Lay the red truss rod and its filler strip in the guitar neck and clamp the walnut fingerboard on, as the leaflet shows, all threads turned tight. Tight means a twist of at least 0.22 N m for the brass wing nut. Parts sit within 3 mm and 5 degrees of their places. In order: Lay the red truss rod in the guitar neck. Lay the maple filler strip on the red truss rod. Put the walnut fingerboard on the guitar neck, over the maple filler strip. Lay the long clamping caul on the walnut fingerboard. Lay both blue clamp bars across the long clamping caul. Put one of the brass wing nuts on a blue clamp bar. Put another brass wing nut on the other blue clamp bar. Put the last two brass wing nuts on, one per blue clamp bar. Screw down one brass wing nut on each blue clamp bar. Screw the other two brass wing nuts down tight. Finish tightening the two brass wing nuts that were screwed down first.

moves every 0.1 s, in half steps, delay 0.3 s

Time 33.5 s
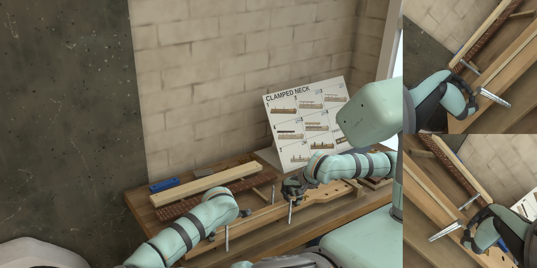C527 R560684479500600500453500588000t515529591i516544592m505537554e645647468 L494684444500600500547500412000t514471591i516455591m506463554e455645366

R501496498t499503499i500498499 L501496498t500498499i500502499
R501494498t501500500i500499500 L501494498t501500500i500501500
Rt500499500i500501500 Lt500501500i500499500
Rt500498500i500502500 Lt500502500i500498500
R503496499t500497500i500504500 L503496499t500503500i500497500
R503492499t500494501i499509500m500499504 L503492499t500506500i499492500m500501504
R501482498t500496500m500500505 L501482498t500503500i499492500m500500505
R501472498t500499500m500500505 L501470498t500502500m500501506
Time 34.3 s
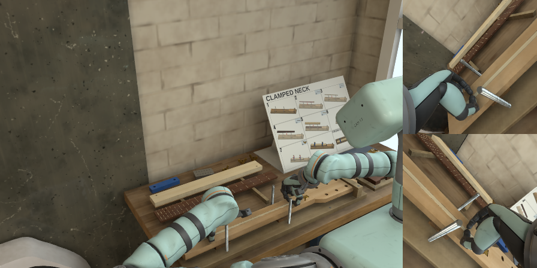C527 R560683479500600501453500588001t515528591i516546592m506537554e645646468 L494683444500600500547500412001t514472591i516454591m506463554e455644367

R501466498m500500504 L501464498m500500504
R501468498m500500503 L501466498m500500503
R501480498 L501478498
L501490498
Rm500500501
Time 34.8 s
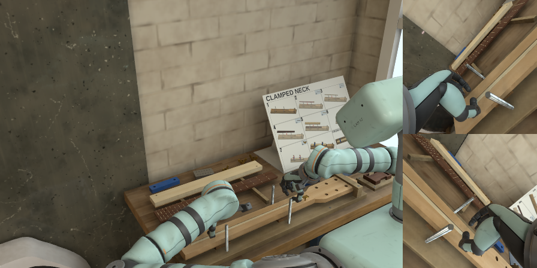C527 R560677479500600501453500588008t515525591i515554592m506537560e645642469 L494677444500600500547500412008t514476591i515446592m506464561e455640368

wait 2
Lt500502503i499497505m499500504
Lt500511511i499486512m499497518
Lt501523514i501473513m498479536
Lt500527510i502473507m498459537
Lt499524502i504480500m499451524
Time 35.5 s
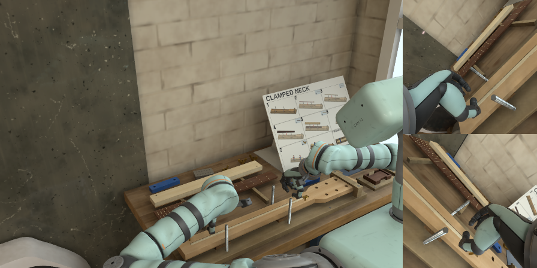C527 R560676479500600500453500588008t515525591i515554592m506537562e645642470 L494675444500600500547500412009t514476591i515445593m505464563e454640368

Lt498514498m500470509
Lm500483500
Li501499500m500493500
hold
Lt500501500m500498500
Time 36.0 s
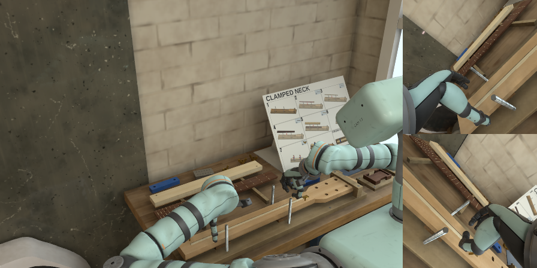C527 R560676479500600500453500588008t515525591i515554592m506537562e645642470 L494676444500600500547500412081t514508603i517411604m503416606e454640368

hold
Rt500499501i499502502m500500501
Rt500493507i499509509m499501511
Rt500483513i500522513m498510529
Rt500471511i503530509m498536539
Rt500473506i504525503m499546531
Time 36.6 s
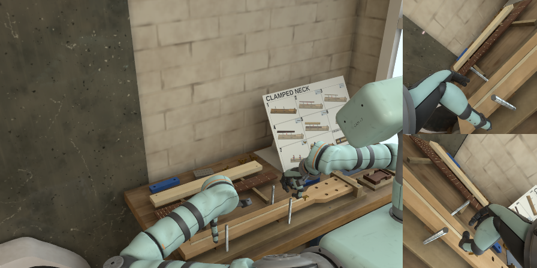C527 R560676479500600500453500588009t515524592i514555593m505537563e645642470 L494676444500600500547500412081t513511603i518411604m503411605e454640368

Rt498482500m500540514
Rt498492499m500523502
Rt498496499m500511499
hold
hold
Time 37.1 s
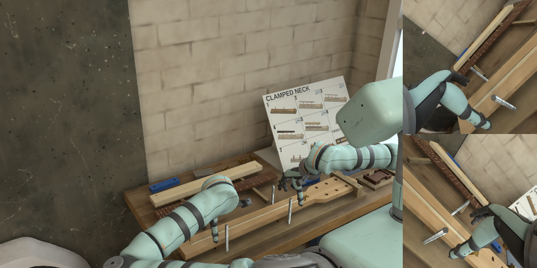C527 R560676479500600500453500588081t514492604i517589604m503582606e645642470 L494676444500600500547500412081t513511603i518411604m503411605e454640368

R500496500i500497501m500499500 L499498502t500498501
R490498520t500506501i500492501m500493500 L492498520t500492502i500505501m500505500
R480500544t500511501m500488500 L481498542
R469502570t500508501i500494500m500494500 L470500568i500505501m500505500
R459502589t500506500i500495500m500494500 L462502588t500499500i500501500m501500500
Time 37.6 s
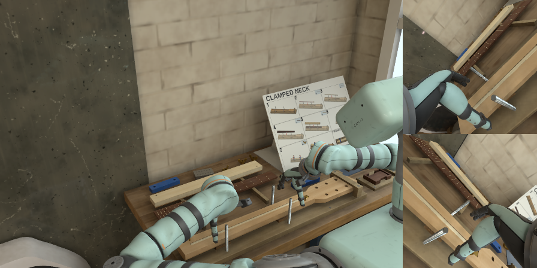C527 R560676480500600500453500588081t513489603i518589604m503589605e645642470 L494676444500600500547500412081t513510603i518411604m503411605e455640368

R454502598i500497500m500498500 L455504598t500495501i500504501m500501500
R452502601t500507501i500495501m500496500 L452502601t499500500i500502500m500502500
R455504600t500502500i500498500m500499500 L453504598t500498500m500501500
R459508589 L460510587t500496500i500503500m500502500
R470518563 L470518563504498502500t500502500i500499500
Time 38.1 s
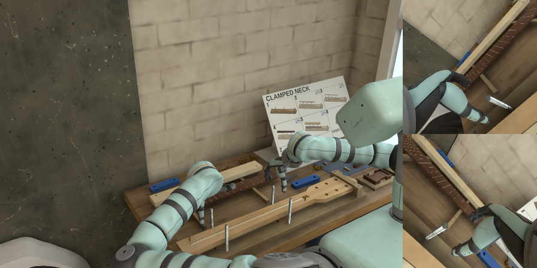C527 R549678503501600499453501588065t513501604i517578605m503578605e632643471 L483677467501600499547499412072t513501605i518418606m503416605e462641382

R482526538t500499500i500501500 L483524536
R491518516t500499500 L493518517t500503499
R496504505 L498506506t500501499
hold
R501498498 L501498498
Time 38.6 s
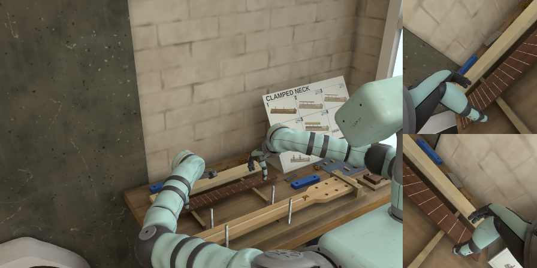C527 R540683522501600500453501588062t513502605i517577605m503577605e620643471 L474682486500600499548499412072t513503605i518418606m503418605e470642392

hold
hold
hold
hold
hold
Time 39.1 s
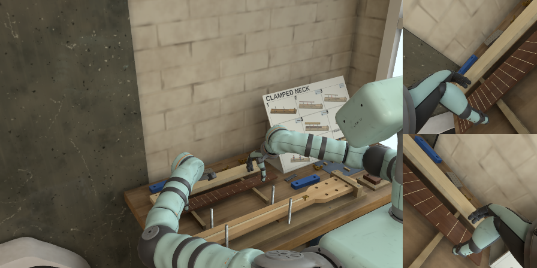C527 R540684522500600500453500588063t513502605i517577605m503577605e619644470 L474683486500600500548500412073t513503604i518418606m503418605e470643392

hold
R500510496t500502500i500498500m500497500 L501512498t500496500i500501500m500503500
R500524496t500505500i500495500m500495500 L500528500t500494500i500504500m500505500
R502526496m500495500 L501530498t500494500m500505500
R502520496t500504500i500495500m500495500 L501522498t500494500i500503500m500505500
R502510496t500504500i500495500m500495500 L501512498t500494500i500503500m500505500
Rt500504500i500495500m500495500 Lt500495500i500503500m500505500
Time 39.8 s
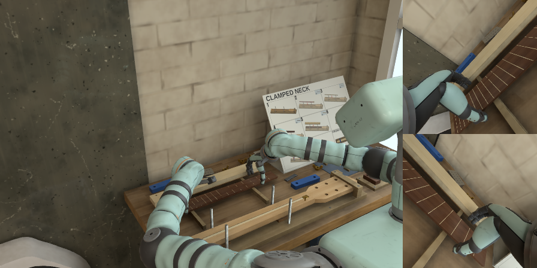C527 R540688522500600500453500588055t513505605i517573605m503573605e619646470 L474688486500600500548500412063t513498604i518421606m503423605e471645392

Rt500504500i500495500m500495500 Lt500495500i500503500m500505500
Rt500504500i500495500m500495500 L502496496t500495500i500503500m500505500
Rt500504500i500495500m500495500 Lt499500500i500503500m500500499
Rt499500500i501500500m500501500 Lt500501500i500503500
Rt500510499i500495499m500498499 Li500503500
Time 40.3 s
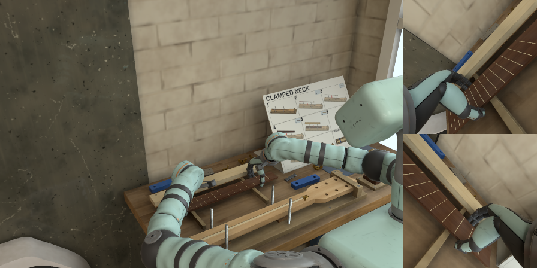C527 R540690522500600500453500588044t513510605i517566605m504566605e619646469 L474690486500600500548500412053t513492604i518425606m504428605e471646392

Rt501519497i500489498m500495499 Li500503499
Rt502526495i499484497m500492498 Li500504500m500500501
Rt502524495m500492498 Lt500496500i500501500m500501501
Rt502525494i500483496m500490498 Lt501485499i500506500m500504500
Ri500483496 Lt501476497i500512499m500508499
R501494498 L501494498t501475496i500516498m500508499
R501484498 L501484498t502475495i500518497m500510498
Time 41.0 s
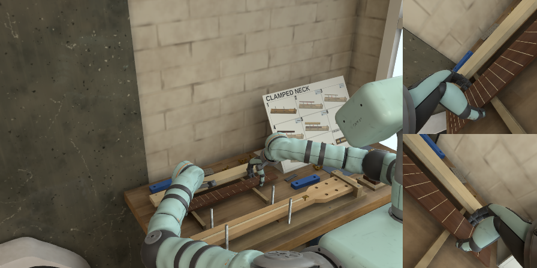C527 R540690522500600500453500588040t513512605i517565605m503565605e619646469 L474690486500600500548500412050t513492604i518429605m504428605e471646392

R502468494 L502468494m500511498
R509448482e511476509 L509446482
R517432468 L517432468i499517498m500509499
R527430444 L527430444
R536434424 L536434424
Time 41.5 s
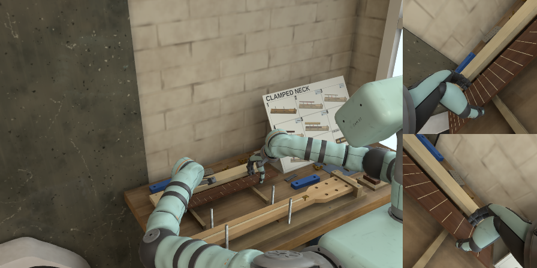C527 R541684521500600501453500588040t513512605i518564605m503564605e621644471 L475684485500600500548500412048t513491605i518430605m503429605e469643391

R539438415 L537438414
R540442413 L538442412e465468460
R542456409 L542456409
R544472408 L544472408
R547488407 L545488406
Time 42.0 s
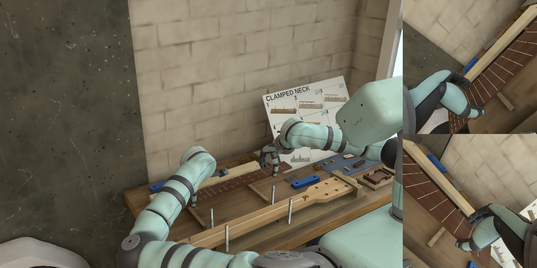C527 R550667501500600501453499588040t513512605i518564605m503564605e634637472 L484667466499600501547501412048t513490604i518430605m503429605e459637380

R545504410 L545504410
R530532443 L528530442
R511554479 L511554479
R502552496 L502552496
R500536500 L501536498
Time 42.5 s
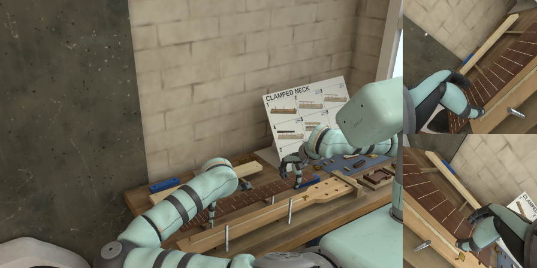C527 R560667479500600501453499588040t513512605i518564605m503564605e644635471 L494667443499600501547501412048t513490605i518430605m503429605e454634369

R502516496 L502516496
R504504495 L502504496
hold
hold
hold
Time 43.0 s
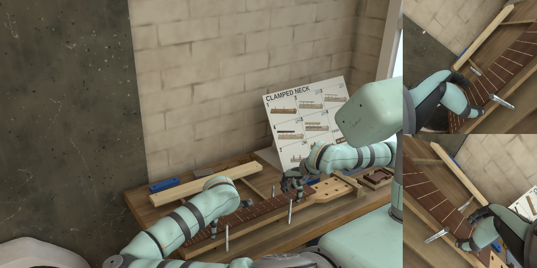C527 R560676478500600500453500588040t513512605i518564605m503564605e645641470 L494676443500600500547500412048t513490605i518430605m503429605e454639368

hold
hold
hold
R500496500
L502498496
R498498499500498500500
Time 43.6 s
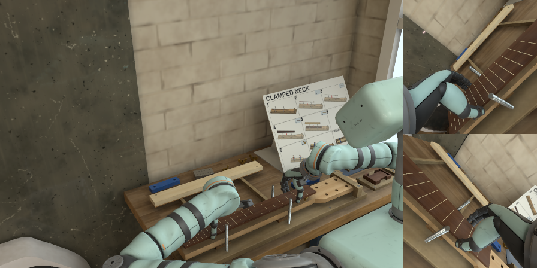C527 R560676478500600500453500588040t513512605i518564605m503564605e645641470 L494676443500600500547500412048t513490605i518430605m503429605e454639368

R499502497 L499500497t500475495
R501504498 L501504498
R501506498 L501506498
R501510498 L501510498
R503512497 L502514496
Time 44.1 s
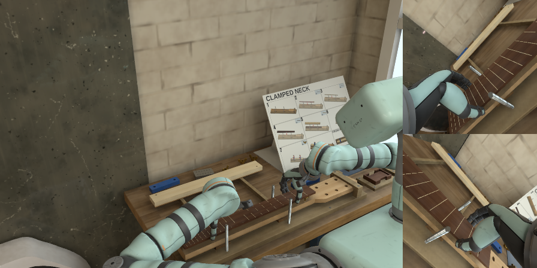C527 R560677479500600500452500588040t513512605i518564605m503564605e645641470 L494677443500600500548500412048t513490605i518430605m503429605e454640367

R503512497 L501512498
R501510498 L501510498
hold
hold
hold
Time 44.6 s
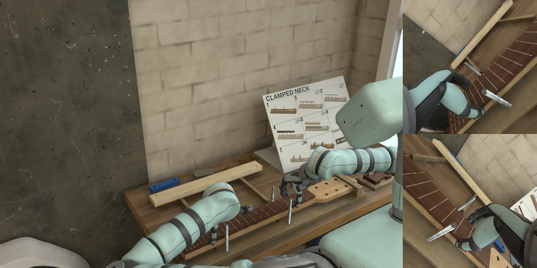C527 R560680479500600500452500588040t513512605i518564605m503564605e645643469 L494680443500600500548500412048t513490604i518430605m503429605e455642367

Rt501513498i499491499m500495499 Lt500487498i500509499m500505499
Rt499500500i500499500m500499500 Lt499500500i500501500m500501500
Rt500499500i500501500m500501500 L501494498t500501500i500499500m500499500
Rt500499500i500502500m500502500 Lt500501500i500498500m500498500
R501494498t500499500i500502500m500503500 Lt500501500i500498500m500497500
R501490498t500498500i500503500m500503500 L501492498t500502500i500497500m500497500
R500472500t500493500i500508500m500508500 L500472500t500508500i500493500m500493500
R496458509t500491500i500510500m500510500 L497456507t500507500i500494500m500496500
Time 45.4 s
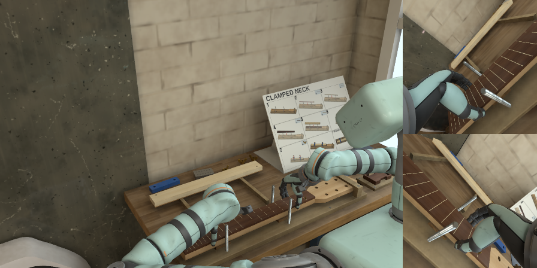C527 R560681479500600500452500588044t513509605i518566605m503566605e645644469 L494681443500600500548500412053t513493604i518428605m503427605e455642367

R481468542t500493500 L481464540t500504500i500498500m500498500
R463486574500502500500 L465482574
R455498594 L455496594i500501500
R453502600 L450502601
R453502600t500501500 L452504601
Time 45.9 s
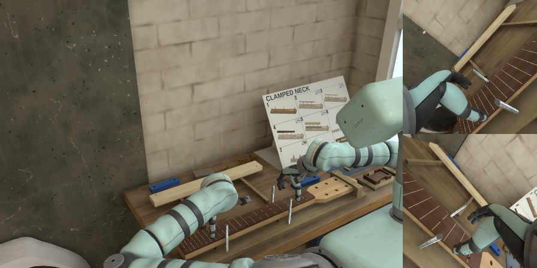C527 R557674485500600500452500588063t513501605i518576605m503577605e641640471 L491674449500600500548500412065t513499605i518422605m503422605e456639372

R451502599 L453502600
R453502598 L453500600504502502500
R453502598 L453502600
R454506596504502502500 L454506598
R458510587 L457508588
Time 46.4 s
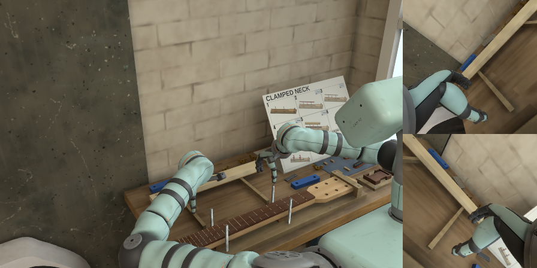C527 R543676513501600499453501588064t513501605i518577605m503577605e624640472 L478675477501600499547499412064t513499605i518422605m503422605e466639388

R470516563 L468516563
R481520535 L481522535
R492514514 L491514516
R498504504 L498504504
R501500498 L501500498
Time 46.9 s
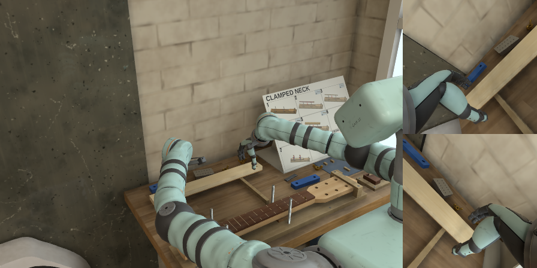C527 R533679536500600499453501588063t513501605i518577605m503577605e600635468 L466679500501600499547499412064t513499605i518422605m503422605e483635406

hold
hold
hold
hold
L503496493
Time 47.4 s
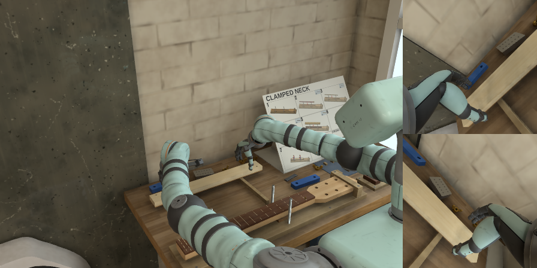C527 R531681538500600501453500588063t513501605i518577605m503577605e598635467 L465681503500600500547500412064t513499605i518422605m503422605e485634407

R505496493 L504496491
R506496492
R503496493 L502496494
hold
hold
L502496494
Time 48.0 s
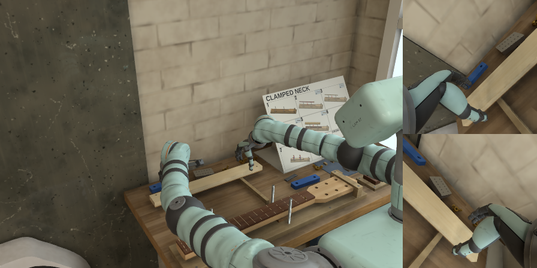C527 R532681537500600501453500588063t513501605i518577605m503577605e599636467 L465681502500600501547500412064t513499605i518422605m503422605e484635407

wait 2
R503510499t499504500i500495500m500495500 L501512498t500495500i500505500m500505500
R502524501 L499528502
R503526499t500504500i500495500m500495500 L499530502m500505500
R503520497t500504500i500495500m500495500 L501522498t500496500i500505500m500505500
R504508495t500504500i500495500m500495500 L502510494t500496500i500505500m500505500
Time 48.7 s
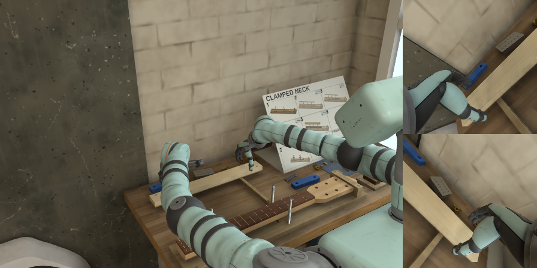C527 R532683538500600500453500588059t513503605i518575605m503575605e597636466 L465683502500600501547500412060t513497605i518425605m503424605e487636408

R503498493t500504500i500495500m500495500 Lt500496500i500505500m500505500
Rt500504500i500495500m500495500 Lt500496500i500505500m500505500
Rt500504500i500495500m500495500 Lt500496500i500505500m500505500
Rt500504500i500495500m500495500 Lt500496500i500505500m500505500
Rt500505500i500497500m500499500 Lt500495500i500503500m500502500
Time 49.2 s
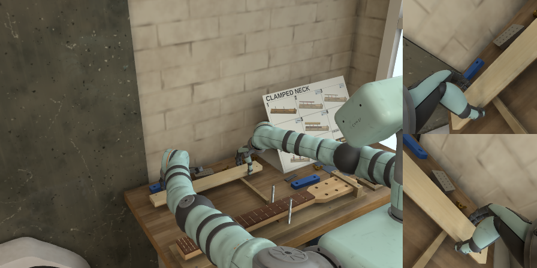C527 R531688538500600501453500588048t513508605i518568605m503568605e596637466 L465688503500600500547500412048t513492605i518431605m503431605e489636409

Rt501517498i500491499m500496499 Lt501483498i500509499m500504499
Rt502528494i499484496m500492497 Lt502472493i500516496m500508497
Rt502530492i499481495m500490497 Lt502469492i499518495m500510497
Rt503531491i499479494m500488496 Lt502469492i499521495m500512497
Li499521495
Rm501488497
Lt503469491m501512497
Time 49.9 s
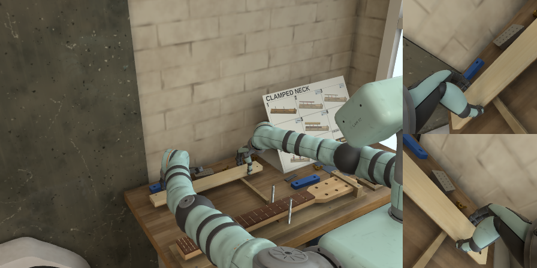C527 R531688538500600501453500588040t513512604i517564605m503564605e596637466 L465688503500600500547500412040t512488605i517436605m503435605e489636409

hold
hold
L504494491
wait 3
R504482495 L503484493
R505468493 L504468491
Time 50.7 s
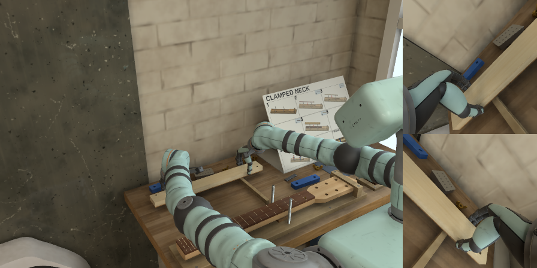C527 R531688538500600501453500588040t513511604i517564605m504564605e596637466 L465688503500600501547500412040t513488605i517436605m504435605e488637409

R509452482 L507450483
R515440469 L515440469
R526442446e569496522 L527442444e437500455
R537450425 L538448423
R545458412498500499500 L543456412
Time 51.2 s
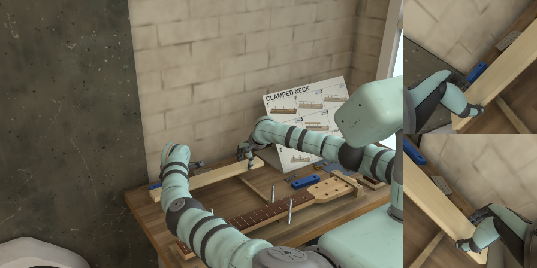C527 R533679535500600501453499588040t513511604i517564605m504564605e604636469 L466679500500600501547501412040t513488605i517436605m504435605e481636404

R545462412 L543462412
R542464413 L543464412
R542466413 L543464412
R545466412 L543464412
R545464412 L543466412
